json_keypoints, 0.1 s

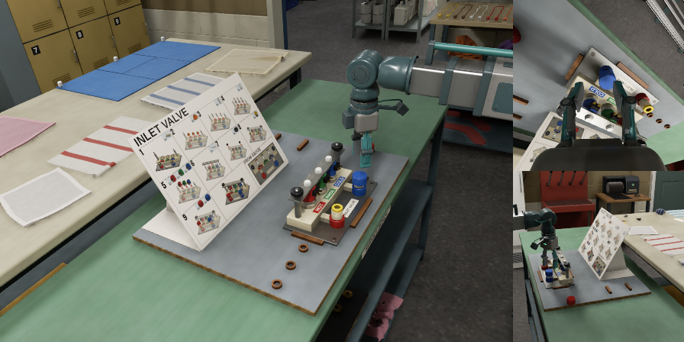R 603 26 120, 0 0 -100, -63 78 0, 49. Camera 288 939 709, 48 -69 -54, -85 -52 -9
{"arm": {"points": [603.1, 25.9, 240.4, 624.9, -1.2, 120.5, 581.6, 52.6, 120.3]}}

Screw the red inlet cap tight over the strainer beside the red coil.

{"arm": {"points": [615.7, -22.8, 242.4, 648.9, -33.4, 122.5, 583.1, -12.4, 122.3]}}
